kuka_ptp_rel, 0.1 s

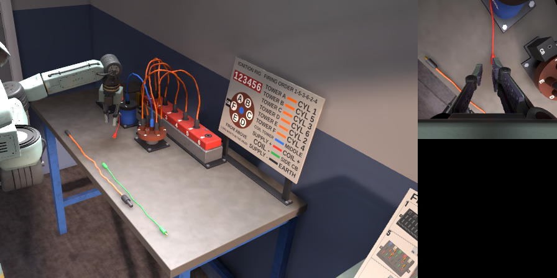R joints -88 98 79 92 -89 -101 120, 629 397 87, 2 17 -99, 83 -55 -8, 20. Torso joints 603. Base. Camera 127 -1114 909, 47 73 -50, 86 -51 7

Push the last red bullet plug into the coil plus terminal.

PTP_REL {A1 0.56, A2 -0.68, A3 0.45, A4 -0.56, A5 -0.54, A6 -0.07, A7 -0.23}
